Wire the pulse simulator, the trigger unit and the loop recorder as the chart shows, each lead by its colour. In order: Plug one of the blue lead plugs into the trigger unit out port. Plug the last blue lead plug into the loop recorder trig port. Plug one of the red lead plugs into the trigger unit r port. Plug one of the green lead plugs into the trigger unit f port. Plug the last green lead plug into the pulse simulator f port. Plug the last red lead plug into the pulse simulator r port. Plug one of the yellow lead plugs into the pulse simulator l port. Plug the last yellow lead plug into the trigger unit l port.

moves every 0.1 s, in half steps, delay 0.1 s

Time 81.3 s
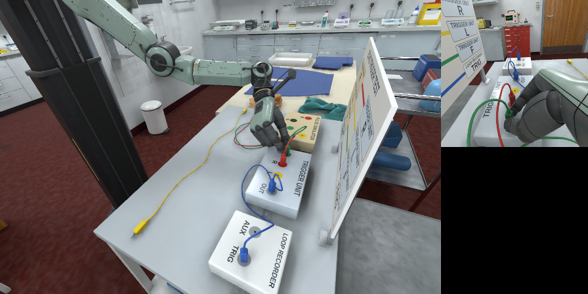C536 R539593370547576456436495423000t522544648i522570651m508554575r486552567e446537433

R500496500
R502494500
hold
R500496500t502523491i505472488
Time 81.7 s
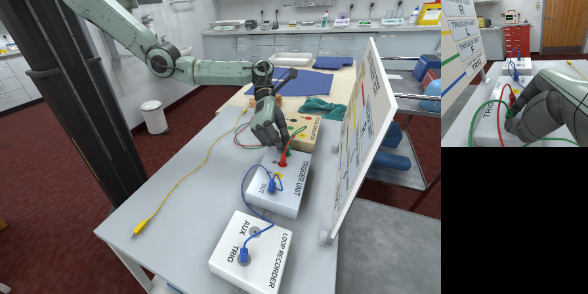C536 R539592369546577457437495423000t521544648i521570651m508554575r486552567e445538433

Rt503526490i506470487
hold
Rt502520493i504477491
R500500502t501507498i502492498
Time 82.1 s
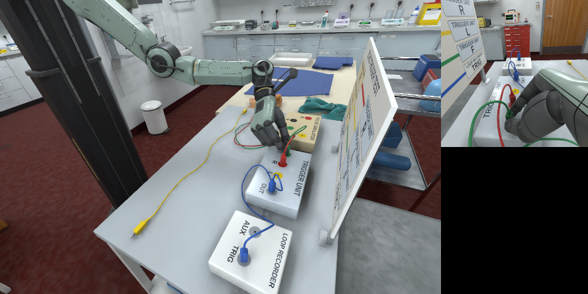C536 R539592369546577457437495423000t520543648i522570651m508554575r486552567e445538433

R500504502t501500500i501500500
Rt500499500i499501500
hold
Rt500499499i500500499
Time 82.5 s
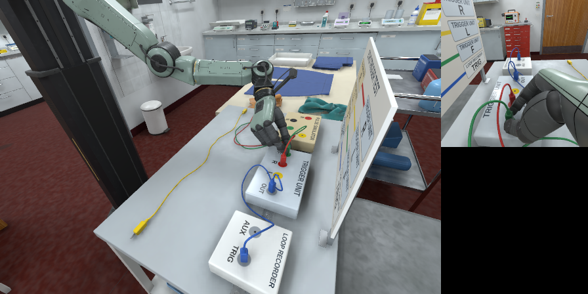C536 R539593370547577457437495423003t521542648i522572652m508554575r486552567e445538433

Rt500497499i500502499
Rt500492500i499507499m500498503r500498503
Rt499492501i498508499m500500505r500497507
Rt499496501i498504500m500500507r500497508
